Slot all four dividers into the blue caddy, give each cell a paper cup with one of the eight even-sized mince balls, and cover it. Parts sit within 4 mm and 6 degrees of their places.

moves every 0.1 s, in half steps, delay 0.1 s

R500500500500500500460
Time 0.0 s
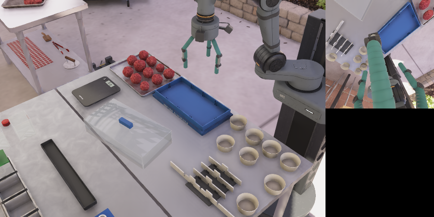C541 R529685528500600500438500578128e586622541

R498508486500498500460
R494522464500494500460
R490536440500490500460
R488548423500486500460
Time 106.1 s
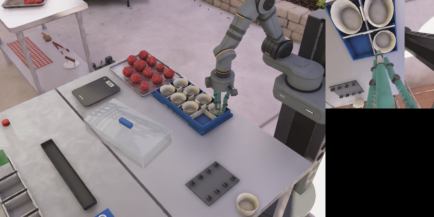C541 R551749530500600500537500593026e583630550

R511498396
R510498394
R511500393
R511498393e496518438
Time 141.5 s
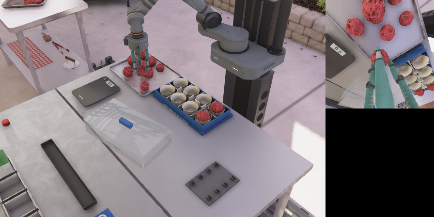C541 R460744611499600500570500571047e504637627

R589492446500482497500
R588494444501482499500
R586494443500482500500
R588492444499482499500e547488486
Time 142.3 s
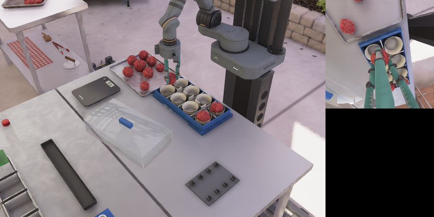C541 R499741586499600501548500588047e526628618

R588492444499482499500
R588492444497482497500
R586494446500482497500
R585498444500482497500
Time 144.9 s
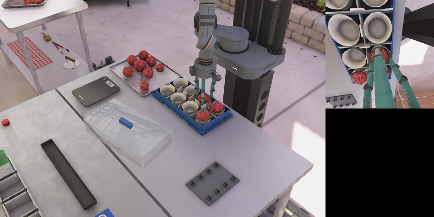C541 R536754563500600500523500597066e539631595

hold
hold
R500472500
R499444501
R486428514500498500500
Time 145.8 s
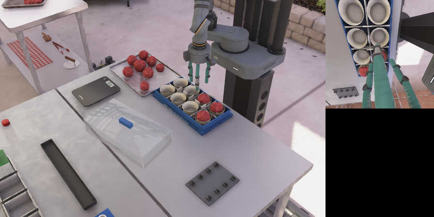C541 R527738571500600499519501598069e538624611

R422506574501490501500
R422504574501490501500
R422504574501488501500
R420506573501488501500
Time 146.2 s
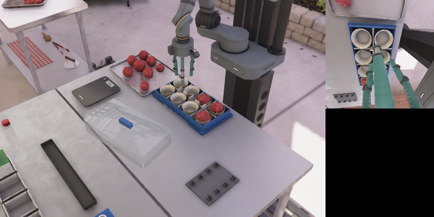C541 R510739588501600500511500599069e534624621

R420506573501490501500
R422504574500490503500
R420504576500488503500
R420504576501488501500
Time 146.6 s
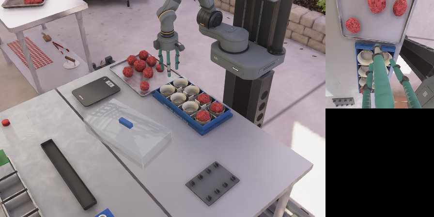C541 R493740604501600499503501600069e529625628

R419506574501490501500
R420506573503490503500
R422506572503490503500
R429512568501490501500
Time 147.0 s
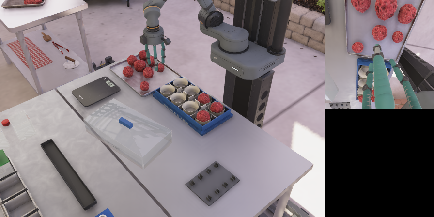C541 R476741620501600500494501600069e520629634

R442522555500492503500
R464534532
R486540511503498503500
R496528501
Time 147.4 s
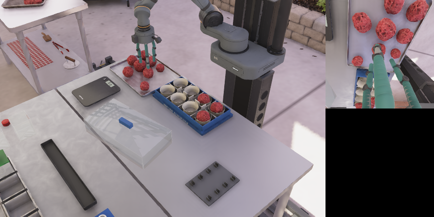C541 R466747630501600499490501599069e510634638

hold
R500500500
hold
R500502500e504506504
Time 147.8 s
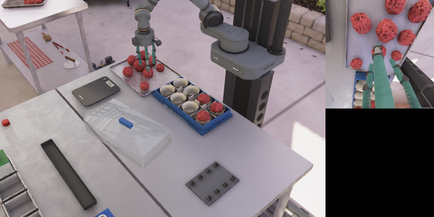C541 R466749631500600500489500599069e508635638

R499516499
R500530500
R499540499
R499542499
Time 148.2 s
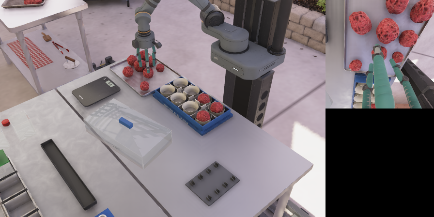C541 R466753630500600500489500599069e507638638

R500540500
R500534500
R500520500
hold
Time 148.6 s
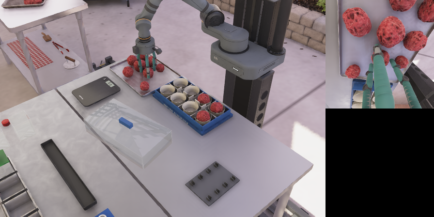C541 R466762630500600500489500599069e502642637

hold
R500498500500500500479
hold
hold
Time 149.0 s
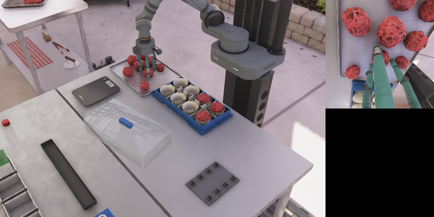C541 R466762630500600500489500599065e502642637

hold
hold
R500500500500500500495
hold
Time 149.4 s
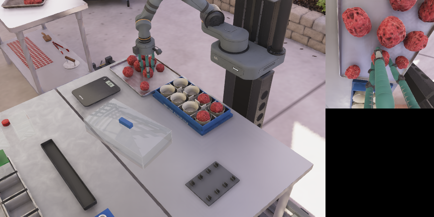C541 R466762630500600500489500599048e502642637

hold
R500498500
R500484500
R500466500
R500446500
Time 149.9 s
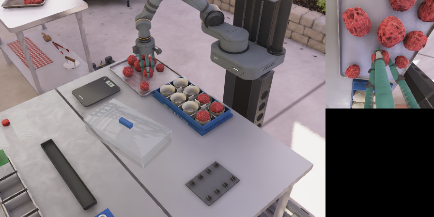C541 R466760630500600500489500599047e503642637

R500434500
R500442500
R500458500
R499480499
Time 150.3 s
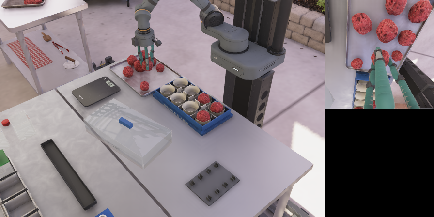C541 R466747630500600500489500599047e510634638

hold
R499500501
hold
hold
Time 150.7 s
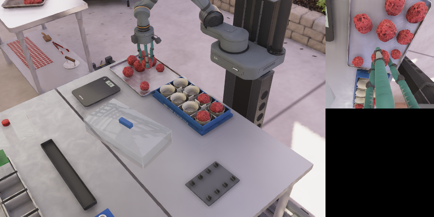C541 R466745630500600500489500599047e510634638

hold
hold
hold
R501500501
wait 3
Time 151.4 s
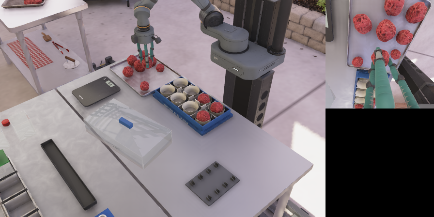C541 R466745630500600500489500599047e510634638

R515498478500504500500
R529496453500510500500
R546496429500516500500
R556496416500518500500
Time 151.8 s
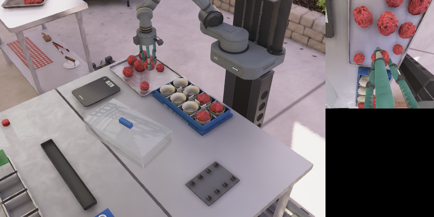C541 R470745624500600500494500600047e512633635

R560496412499518499500
R559496411499520499500e531490463
R559496411499520499500
R560496412499520499500
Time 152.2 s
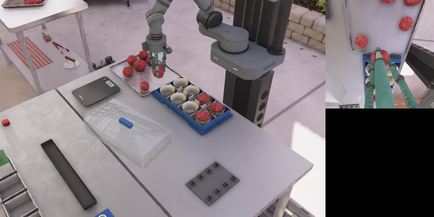C541 R483744604500600500509500600047e518630626

R559496411499520499500
R559496411500520500500
R560496412501520499500
R560496412499520499500
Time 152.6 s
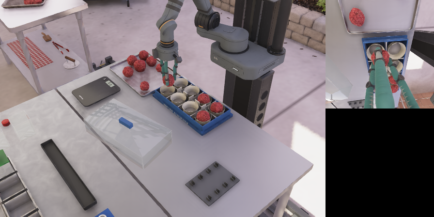C541 R495744584499600501524500597047e523628616

R557496412499520499500
R557496412499520499500
R559496411499520499500
R559496414499520499500
